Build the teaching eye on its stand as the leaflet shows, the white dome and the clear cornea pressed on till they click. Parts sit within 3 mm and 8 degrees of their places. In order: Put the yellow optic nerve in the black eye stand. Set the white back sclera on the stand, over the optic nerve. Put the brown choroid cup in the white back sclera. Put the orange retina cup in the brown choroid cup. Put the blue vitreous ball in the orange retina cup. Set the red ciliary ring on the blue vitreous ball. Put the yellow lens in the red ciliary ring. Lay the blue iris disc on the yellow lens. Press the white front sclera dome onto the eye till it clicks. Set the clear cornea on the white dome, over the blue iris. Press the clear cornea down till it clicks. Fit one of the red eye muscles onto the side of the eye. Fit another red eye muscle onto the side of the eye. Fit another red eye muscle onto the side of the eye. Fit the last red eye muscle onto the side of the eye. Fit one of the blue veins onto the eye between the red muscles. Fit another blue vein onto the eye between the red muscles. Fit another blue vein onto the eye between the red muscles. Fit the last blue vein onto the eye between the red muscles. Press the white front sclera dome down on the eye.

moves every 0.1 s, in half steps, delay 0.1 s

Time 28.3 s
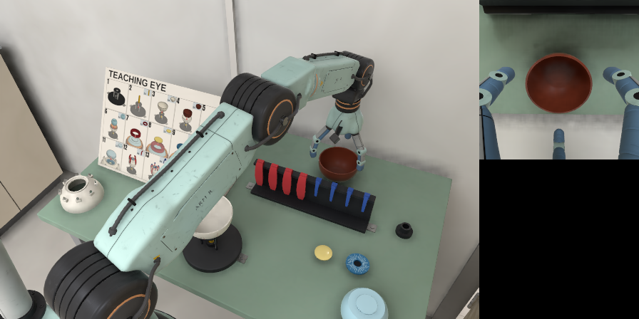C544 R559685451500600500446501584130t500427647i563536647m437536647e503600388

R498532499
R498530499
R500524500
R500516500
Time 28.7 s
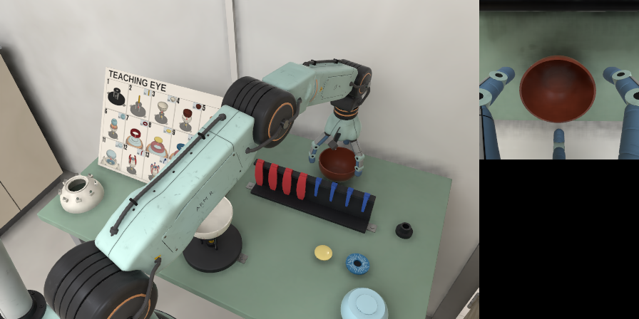C544 R558691451500600500446501584130t500427647i563536647m437536647e504602389

hold
hold
Rt500506500i495498500m504498500
Rt500512500i490494500m509495500
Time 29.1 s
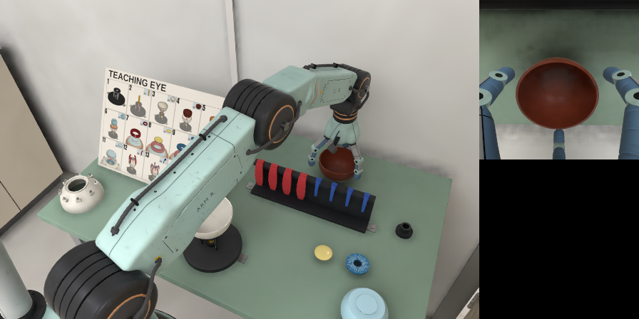C544 R558693451500600500446501584130t500427647i563536647m437536647e504603389

Ri490494500m509495500
Rt500507500i490494500m509495500
Rt500505500i496498500m508495500
Rt500495500i499499500m501500500
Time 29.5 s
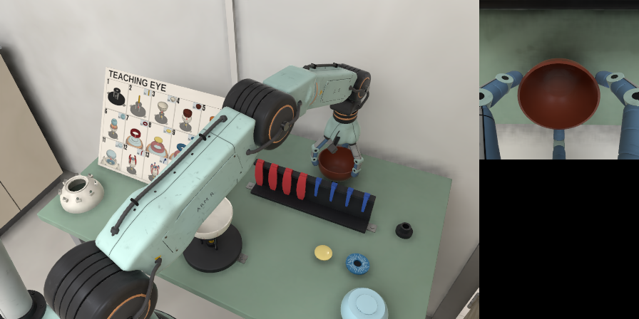C544 R558693451500600500446501584108t500438647i553531647m446531647e504603389

Rt500497501i494497501m505498501
Rt500503501i489494501m509495501
Rt500506501i488493500m511494500
hold
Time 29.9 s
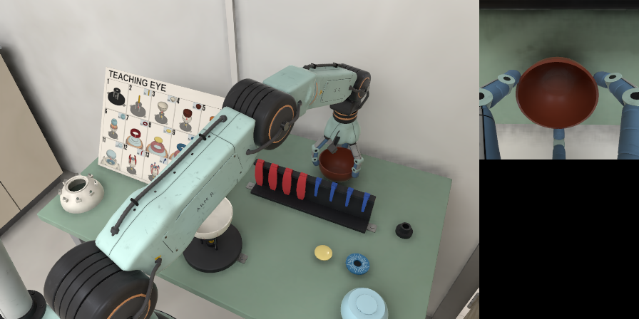C544 R558693451500600500446501584106t500436648i551529647m448529647e504603389

hold
Ri489495500
hold
R500498500i490496500
R500482500
R496460498
R485436490
